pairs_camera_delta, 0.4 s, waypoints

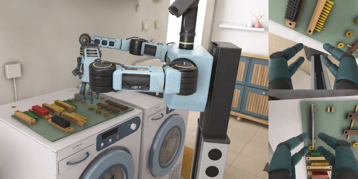R -294 -76 1569, -6 95 30, 77 24 -60, 20, tips 19 -18 131, 19 18 131, -19 18 131, -19 -18 131. L -203 40 1224, -5 95 30, 27 -28 92, 42, tips 18 29 131, 19 -29 131, -19 -30 131, -19 30 131. Base. Camera 1420, 6 -95 -30

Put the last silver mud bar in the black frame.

R: position x=-4 y=+92 z=+35 grip=+1 thumb thumb_x=+0 thumb_y=+0 thumb_z=+0 index index_x=+0 index_y=+0 index_z=+0 middle middle_x=+0 middle_y=+0 middle_z=+0 ring ring_x=+0 ring_y=+0 ring_z=+0 | L: position x=+0 y=+0 z=-1 rotation rx=+0.1 ry=+0.0 rz=+0.0 index index_x=+0 index_y=+0 index_z=+0 middle middle_x=+0 middle_y=+0 middle_z=+1 ring ring_x=+0 ring_y=+0 ring_z=+0 | base forward=+0 left=+0 turn_left=+0.0
